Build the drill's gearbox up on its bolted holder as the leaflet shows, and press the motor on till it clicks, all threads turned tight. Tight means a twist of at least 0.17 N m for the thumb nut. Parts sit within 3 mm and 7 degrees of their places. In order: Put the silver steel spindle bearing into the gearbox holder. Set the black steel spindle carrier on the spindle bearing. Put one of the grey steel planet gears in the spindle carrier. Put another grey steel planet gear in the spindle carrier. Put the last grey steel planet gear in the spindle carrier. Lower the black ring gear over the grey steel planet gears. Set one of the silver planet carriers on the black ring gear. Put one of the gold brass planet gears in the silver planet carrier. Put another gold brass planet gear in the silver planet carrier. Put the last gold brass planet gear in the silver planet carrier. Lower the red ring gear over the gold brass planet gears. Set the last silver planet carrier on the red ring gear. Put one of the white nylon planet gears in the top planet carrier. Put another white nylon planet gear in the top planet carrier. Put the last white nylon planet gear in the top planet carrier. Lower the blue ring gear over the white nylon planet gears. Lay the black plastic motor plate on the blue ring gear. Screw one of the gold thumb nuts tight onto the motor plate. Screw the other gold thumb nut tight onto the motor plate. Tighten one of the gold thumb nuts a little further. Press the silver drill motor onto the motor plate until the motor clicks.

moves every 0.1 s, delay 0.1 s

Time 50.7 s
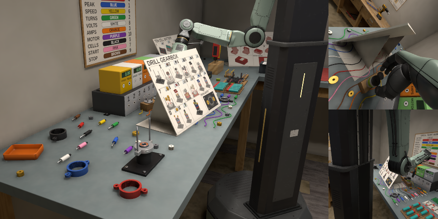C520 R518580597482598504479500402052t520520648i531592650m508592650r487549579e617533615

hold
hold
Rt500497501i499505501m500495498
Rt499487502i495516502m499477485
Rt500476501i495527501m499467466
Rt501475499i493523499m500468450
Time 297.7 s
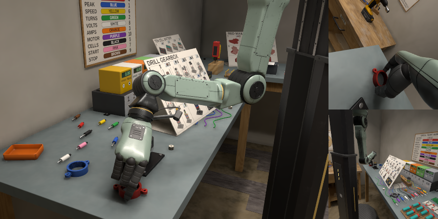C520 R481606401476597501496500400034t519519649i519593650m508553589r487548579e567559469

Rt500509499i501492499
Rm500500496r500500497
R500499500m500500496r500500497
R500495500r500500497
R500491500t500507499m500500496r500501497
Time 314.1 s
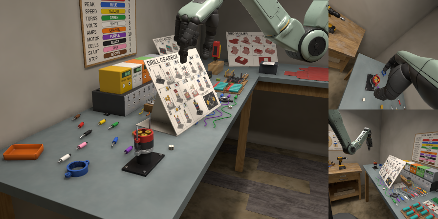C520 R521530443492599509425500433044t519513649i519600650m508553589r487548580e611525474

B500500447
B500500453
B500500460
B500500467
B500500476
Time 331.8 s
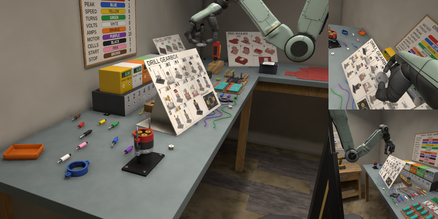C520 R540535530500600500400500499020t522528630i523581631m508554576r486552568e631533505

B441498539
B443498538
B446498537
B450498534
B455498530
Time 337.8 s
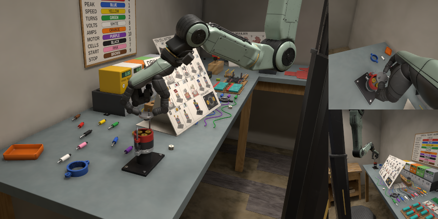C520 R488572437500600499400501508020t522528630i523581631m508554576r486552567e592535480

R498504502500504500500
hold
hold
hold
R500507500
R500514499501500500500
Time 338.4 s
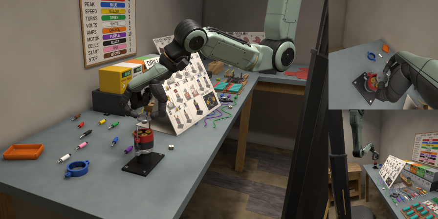C520 R487575438500600500401500515020t522528630i523581631m508554576r486552567e591535480

R500516499
R499515499
R500512500
R500508500
R500506501
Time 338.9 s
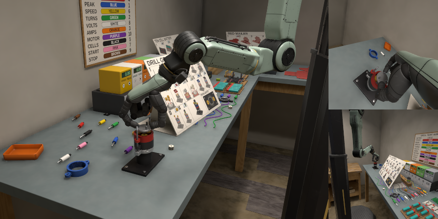C520 R487583438500600501401500515020t522528630i523581631m508554576r486552567e592535480

R500505502
hold
hold
hold
R500500500t500504498i500495498
Rt499500500i500499500
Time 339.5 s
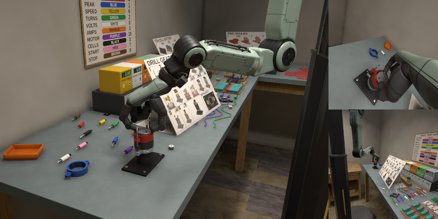C520 R487585438500600500401500515020t522528630i523581631m508554576r486552567e592535480

Rt500499500i500501500
hold
Rt500498500i500502500
Rt500496500i499505500m500499505r500498505
Rt500496499i499506499m500500507r500497508
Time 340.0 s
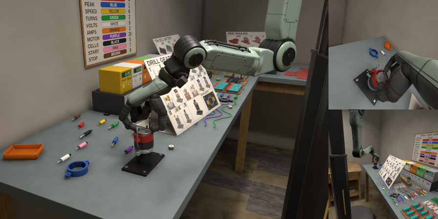C520 R487585438500600500401500515022t522527630i523583631m508554576r486551567e592535480

Rt500498499m500500507r500498509
Rm500500507r500499507
Rm500499506r500500505
R500500500500496500500m500499505
R500500500500490500500
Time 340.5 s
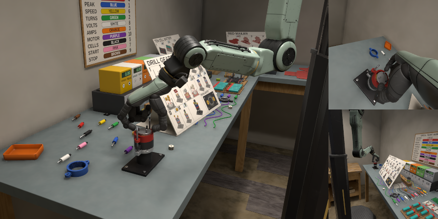C520 R487585438500600500401500512027t522524629i522588630m508552588r486549579e592535480

R500500500500486500500
R500501500500485500500
R500501500500485500500
R500501500500485500500
R499500499499485500500
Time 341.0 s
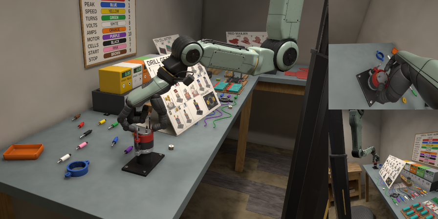C520 R487585438500600501401500486027t522524629i522588630m508552589r486549579e594535481

R499500500499486500500
R500501500500486500500
R500501500500485500500
R500500500500488500500
hold
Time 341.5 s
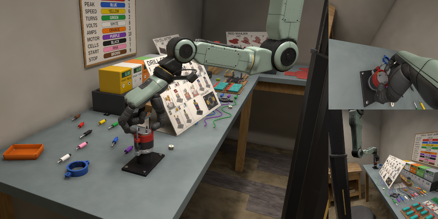C520 R486586438500600501409500459027t522524629i522588630m508552589r486549579e594535481

R500500500
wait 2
Rt500504500i500497500
Rt500507500i500493500
Rt500510500i501490501
Rt500505500i500499500
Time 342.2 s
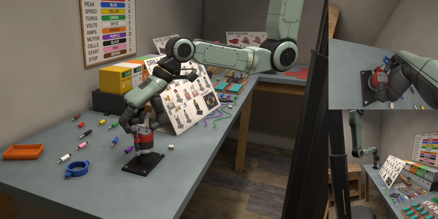C520 R486586438500600501410500457019t522529629i523583631m508552589r486549579e593535481

Rt500501499i500499499m500500499r500500499
Rt501505497i501495497m500500496r500500496
Rt501506497i501492497
Rm500500496r500500496
Rt501509497i502491497m500500496r500500497
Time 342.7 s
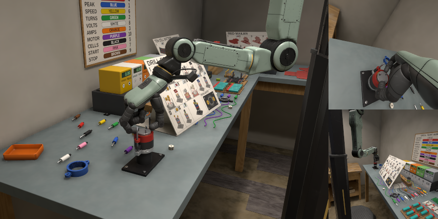C520 R486586438500600501410500457019t522529629i523583630m508552585r486549576e593535481

Rt501506498i501494498m500500496r500500497
R500500500500504500500t500504499i500496499m500500496r500501497
R500500500500511500500i500496499m500500496r500501497
R501500500500516500500m500500496r500501497
R501500500500517500500m500501497r500501497
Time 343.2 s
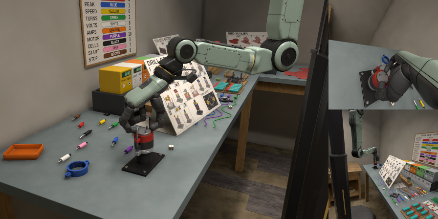C520 R487585438500600501405500468019t522529629i523583630m508552579r486550571e594535481

R500501500500517501500t501505498i501495498m500501498
R500501500500517501500t501506498i501494498r500501498
R500500500500513500500t501507498i501493498m500501499
R500500500500506500500t500508498i501492498r500501499
Rt500507498i501493498
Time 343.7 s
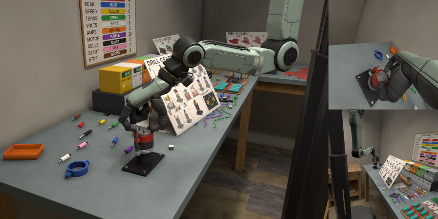C520 R487585438500600500400500496020t522529629i523583630m508554576r486551568e594535481

Rt500506498i501494498
Rt500504499i501496499
hold
hold
R500502500500500499500
hold
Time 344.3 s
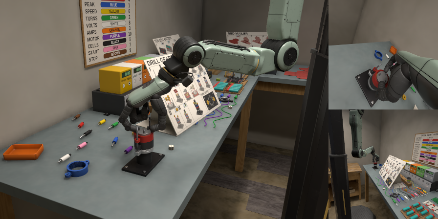C520 R487585438500600500400500496020t522529629i523583630m508554576r486552568e594535481

Rt500505498
Rt500506498i500495498
Rt501507498i501494498
Rt501506498i501495498
Rt500502500i500498500
Rt500499500i500501500
hold
Rt500498500i500502500
hold
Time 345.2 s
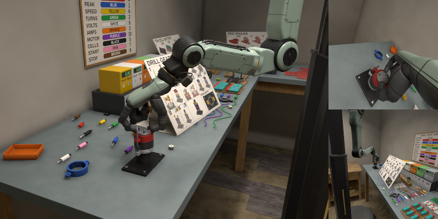C520 R487586438500600500400500496021t522529629i523583630m508554576r486552568e594535481

Rt500496500i500503500
Rt500497500
Rt500498500
hold
R500498500
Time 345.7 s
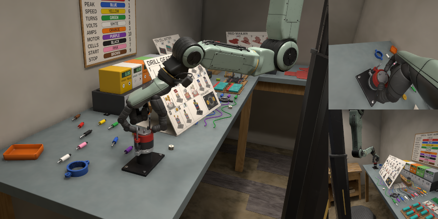C520 R487586438500600500400500496026t522525629i523586630m508554576r486552568e594535481

R500490500
R500481500m500499505r500498505
R500473500t500501500m500498509r500497508
R500469500i499500500m500498509r500497508
R500473500m500500507r500499507
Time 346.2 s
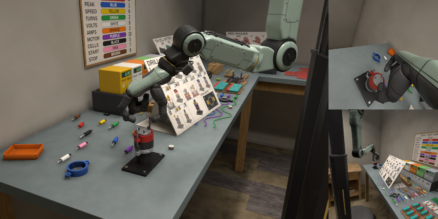C520 R487576438500600500400500496025t522525629i523587630m508552583r486549573e593535481

R500480500m500500505
R500490499r500500503
Rm500500502
R500500500
hold
hold
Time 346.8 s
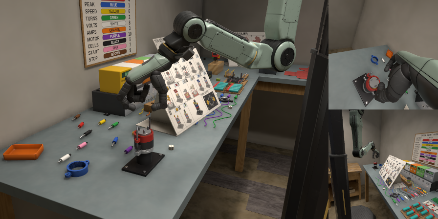C520 R487569438500600500400500496024t522526629i522587630m508552589r486548579e591535480

hold
Rt500499501i499502503
Rt501494509i498509512
Rt501480518i497523518
Rt501470518i498530515
Rt498469509i500524507
Rt497480501i501511501
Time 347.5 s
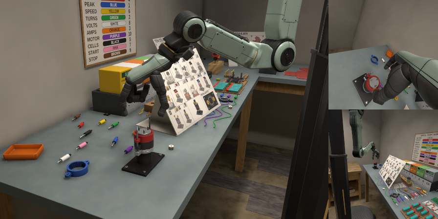C520 R487569438500600500400500496063t523501649i519616650m508552589r486548579e591535480

Ri501506499
hold
Ri500503499
Ri500496501
R503502506501502500500t500503501i500492502
R507506514503505500500t500507501i500489501
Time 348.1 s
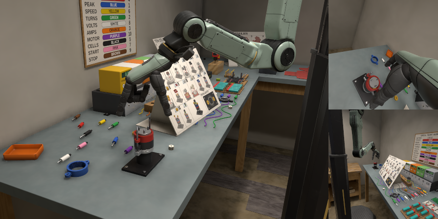C520 R487569438500600500400500496081t520488648i520624649m508552589r486548579e591535480

R509511523504509500500t499510501i499489500
R510515529505512500500t499511500i499489499
R505520533507514500500t500510500i500490500
R498524535507515499500t500510500i500490500
R488527533507515498500t500511500i500489500
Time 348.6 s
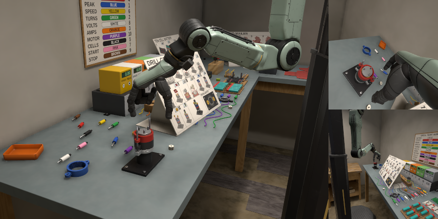C520 R491578454502600510402500518057t520502649i519605650m508552589r486548579e597534483

R481531530507514498500t500511500i500489500
R479533524506512499500t500510500i500489500
R480532518505509499500t500510500i500489500
R485527511504506499500t500510500i501489500
R492521505502503500500t500510500i501490500
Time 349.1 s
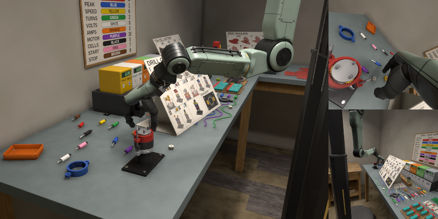C520 R482593467508598518408501538035t519516649i519589650m508552589r486548579e588534479

R497513501t500510500i500496500
Rt500510500i500497500
R500500500t500502499i500496499
Rt500500499i500501500
Rt500501500i500499500
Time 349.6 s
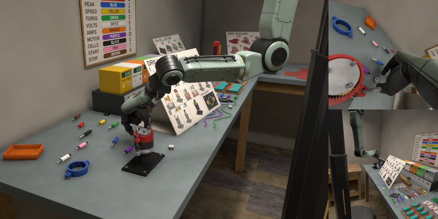C520 R480599468509598519409500541016t520530649i520580650m508552589r486548579e585534478

Rt500504500i500498500
Rt501510498i501492498m500500497r500501497
R499499499t500501500i500500501m500500501r500500501
Rt500501500i500500501m500500501r500500501
Rt500504499i500496499m500500499r500500499
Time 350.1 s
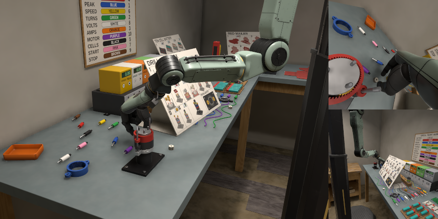C520 R480599468509598519409500541009t520536647i521575649m508552588r486549578e585534478

Rt500499501i500502500m500500501r500500501
Rm500500501r500500501
R500501500i499505501
R500506500500501500500
R500511500
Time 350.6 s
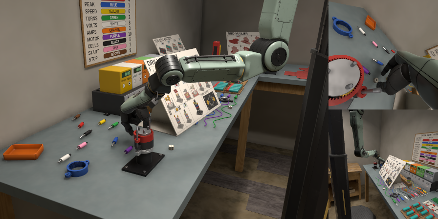C520 R480599468509598519409500541013t520533649i521579650m508552590r486548580e585534478

R501512500
R501510500
R500509500
R500508500
hold
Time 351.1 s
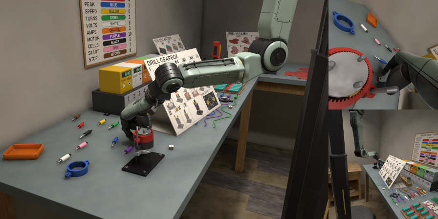C520 R480606468509598519409500541014t520533649i520579650m508552590r486548580e584534477

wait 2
Rt500504500i500498500
Rt500507500i501495500
hold
Rt500506500i501495500
Rt500505500i500495500
